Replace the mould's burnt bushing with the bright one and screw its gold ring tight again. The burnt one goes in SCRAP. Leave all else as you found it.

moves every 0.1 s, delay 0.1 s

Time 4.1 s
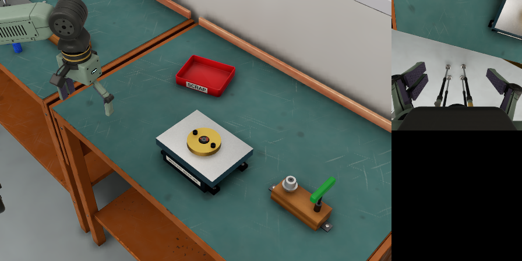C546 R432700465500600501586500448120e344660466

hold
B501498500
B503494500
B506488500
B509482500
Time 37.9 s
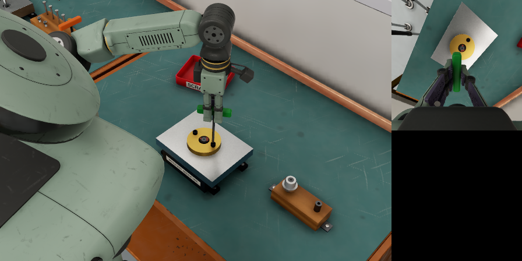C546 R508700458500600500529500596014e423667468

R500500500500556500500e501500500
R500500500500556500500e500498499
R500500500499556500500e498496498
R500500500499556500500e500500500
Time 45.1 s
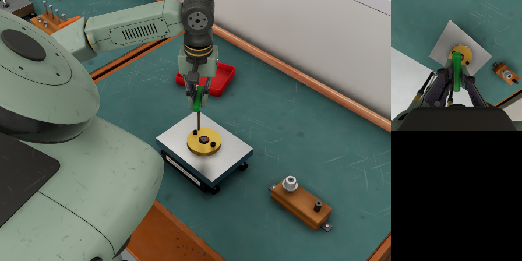C546 R499698468500600500594500465014e413666464

R496500504500555500500e499508503
R497500503500550500500e500509504
R498500503500540500500
R498500502500527500500e501509504
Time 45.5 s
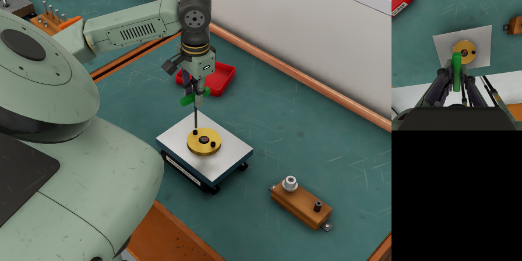C546 R497698469500600500543500410014e413670466

R499500501500514500500
hold
hold
R500503500
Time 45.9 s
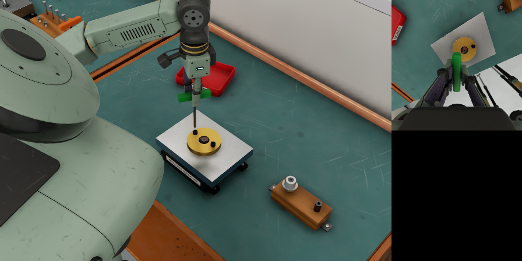C546 R497698470500600500526500404014e414671466

R500506500
R500507500e495500498
R500507500e495496496
R500506499500501499500e495494495
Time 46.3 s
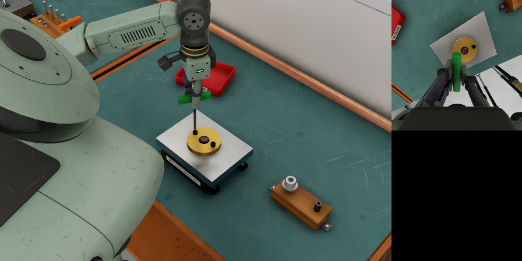C546 R497701470500600500527500404014e412671466

R500506499e495493495
R500505500
R500504500
R500503500
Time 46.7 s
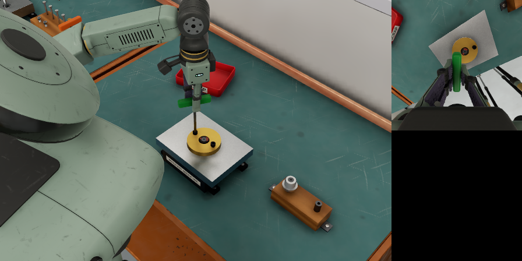C546 R497703470500600500526500403014e411669464

hold
hold
R500500500499477500500
R500500500499454501500e495476487
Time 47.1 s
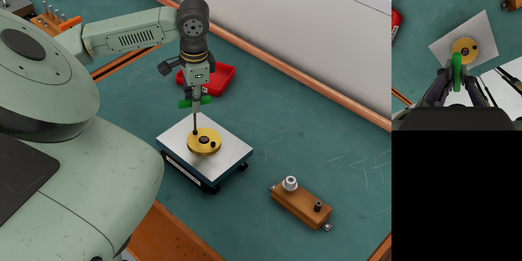C546 R497704470501600500528500404014e410668464

R500500500500444501500
R500500500500443500500e497480488
R500500500500444500500e499489493
R500500500500443500500e500497498
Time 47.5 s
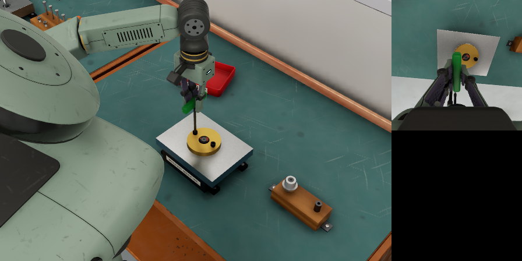C546 R497704470500600500589500455014e409659458

R500500500500445500500e501503502
R500500500500444500500e500499500
R500500500500445500500e500499499
R500500500500444500500e500502501
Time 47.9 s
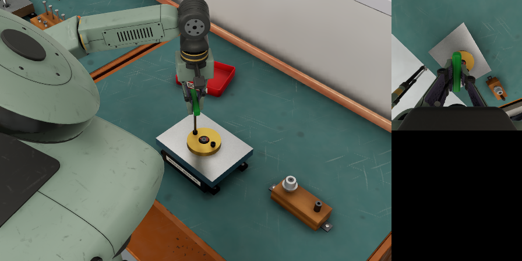C546 R497704470500600500594500535014e409659458

R500500500500445500500e500499499
R500500500500445500500e500499500
R500500500500444500500e500502501
R500500500500444501500e501502502
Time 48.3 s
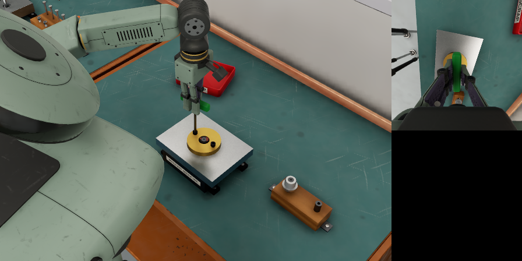C546 R497704470500600500539500592014e409659459

R500500500500444500500e501501501
R500500500500443500500e500500500
R500500500500443500500e500499499
R500500500500444501500e501500500
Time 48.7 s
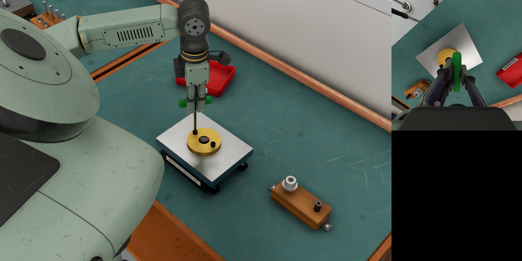C546 R497704470500600500459500591014e409659459

R500500500500445501500e501499500
R500500500500445500500e500500500
R500500500500443500500e500500500
R500500500500444500500e501500500
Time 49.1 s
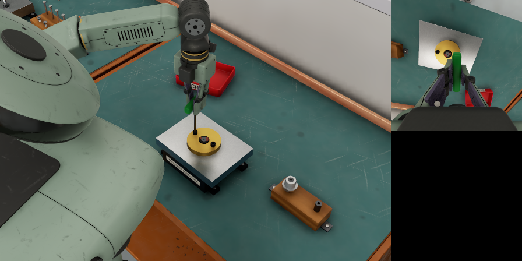C546 R497704470500600500406500533014e409659459

R501500500500444501500e501499500
R500500500500444501500e501499500
R500500500500445500500e500500500
R500500500500445500500e499496497
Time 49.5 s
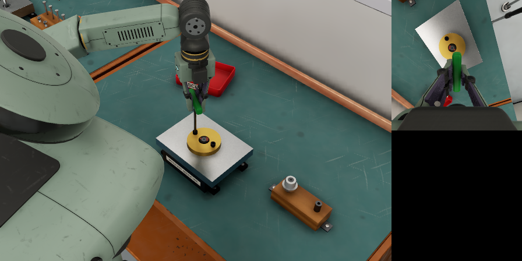C546 R497703470500600500412500453014e409659458

R501500500500444500500e500494497
R501499500500448501500e500493496
R501496500500467500500
R500492500500491500500
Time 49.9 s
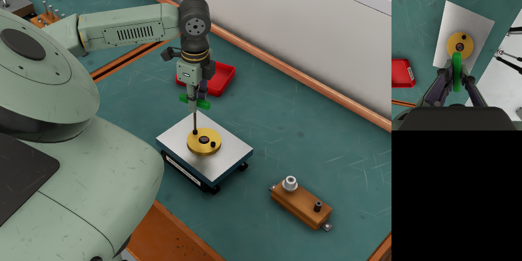C546 R497703470500600500463500407014e409657457

R500493499500520499500
R500498499500543499500
R500501500500554500500
R500500500500557500500
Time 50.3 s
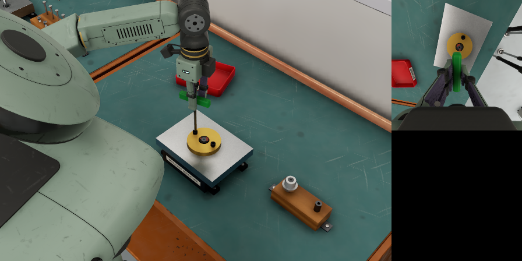C546 R497701469501600500436500423014e410663461

R500500500500556500500e505518511
R500500500500556500500e502506504
R500500500500555500500e500497499
R500500500500556500500e500500500
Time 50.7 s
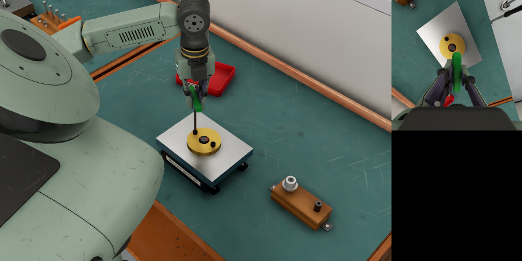C546 R497701469500600500400500495014e411667463

R499500500500555499500e500501500
R499500500500556499500e499501500
R500499500500555500500e500499500
R500499500500555500500e500500500
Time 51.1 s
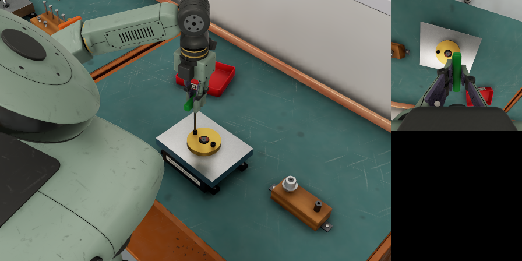C546 R497701469500600500428500569014e411667463

R500500501500556500500e500499499
R500500501500555499500e500502501
R500500500500555500500e500500500
R500500500500555500500e499497498
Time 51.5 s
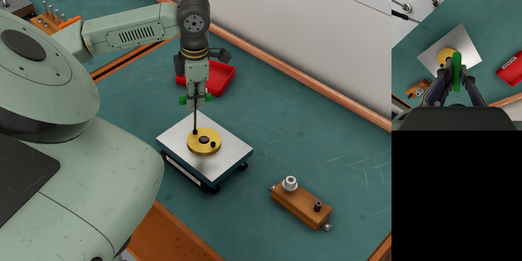C546 R497701470500600500501500600014e411667464

R500500500500555500500e500501500
R500499500499556500500e500499500
R500500500499557500500e501502502
R500500500500555499500e500502501
